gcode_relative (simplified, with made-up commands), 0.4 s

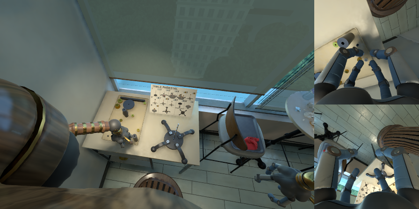R 304 -499 1284, 0 0 -100, 0 100 0, 80, tips 0 -50 179, 50 0 179, 0 50 179, -50 0 179. L 349 387 1001, 2 1 -100, -88 -47 -2, 34, tips 0 27 179, 26 0 178, 0 -27 179, -27 0 179. Base. Camera 99 22 2052, 52 17 -84, 31 -95 0

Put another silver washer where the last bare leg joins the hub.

T1 G91 G1 X0.1 Y0.0 Z0.0 A0.0 B0.0 C0.0 S79.4
T2 G91 G1 X28.1 Y77.5 Z-46.9 A-0.8 B0.9 C5.0 S34.7
